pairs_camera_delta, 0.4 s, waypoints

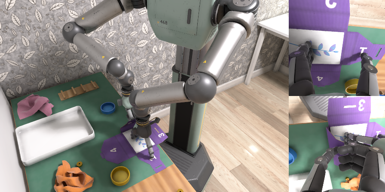R -65 110 1195, 8 83 55, 50 45 -74, 0, tips 0 0 146, 23 11 108, 0 12 109, -23 11 108. L -3 238 1157, 3 79 61, 50 51 -70, 126, tips 0 76 145, 23 -74 147, 0 -75 146, -23 -74 146. Base. Camera 1705, -2 -77 -64

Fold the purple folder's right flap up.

R: position x=-4 y=+10 z=+19 rotation rx=+2.3 ry=-0.8 rz=+0.9 thumb thumb_x=+0 thumb_y=+1 thumb_z=+0 index index_x=+0 index_y=-1 index_z=+0 middle middle_x=+0 middle_y=+1 middle_z=+0 ring ring_x=+0 ring_y=+0 ring_z=+0 | L: position x=+0 y=+2 z=+2 rotation rx=-1.1 ry=+0.3 rz=-0.3 thumb thumb_x=+0 thumb_y=+0 thumb_z=+0 index index_x=+0 index_y=+3 index_z=+1 middle middle_x=+0 middle_y=+2 middle_z=+0 ring ring_x=+0 ring_y=-1 ring_z=+1 | base forward=+0 left=+0 turn_left=+0.0
